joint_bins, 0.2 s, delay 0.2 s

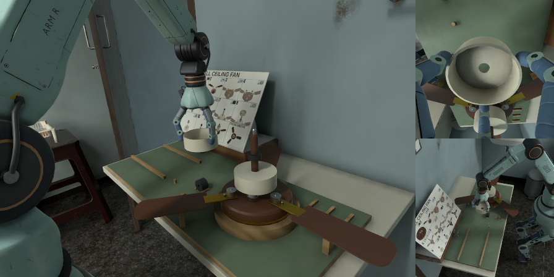R joints -11 22 99 -2 50 60, 476 94 938, 0 1 -100, 67 -74 0, 99, tips 0 -59 147, 49 27 146, -51 28 147. Torso joints 239. Base. Camera -77 -395 1198, 72 60 -35, 62 -78 -8

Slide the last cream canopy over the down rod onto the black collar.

141 113 123 131 148 114 150 128 128 128 128 128 128 128 128 128 128 128 128 128
